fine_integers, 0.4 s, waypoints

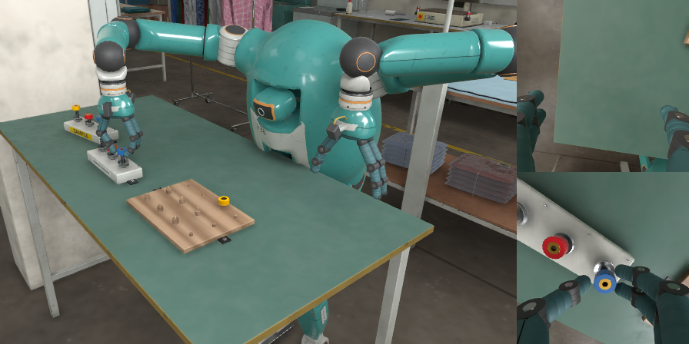R 507 -208 80, 0 1 -100, -49 87 0, 27, tips 0 -22 145, 12 22 147, -12 21 147. L 352 361 139, 0 0 -100, 0 -100 0, 126, tips 0 75 145, 12 -74 147, -12 -74 147. Camera 1068 763 531, -67 -60 -43, -67 74 2
50681,-20825,7952,-7879,30370,97,2656,0,-2244,14532,1151,2152,14675,-1152,2092,14664,35209,36106,13944,-31414,-1,-3,12610,0,7514,14544,1151,-7402,14656,-1151,-7402,14656

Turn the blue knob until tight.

50731,-20616,7942,-20352,23881,102,2657,0,-2255,14530,1152,2129,14671,-1151,2024,14657,35216,36117,13927,-31414,-6,2,12610,0,7514,14544,1152,-7402,14656,-1151,-7402,14656
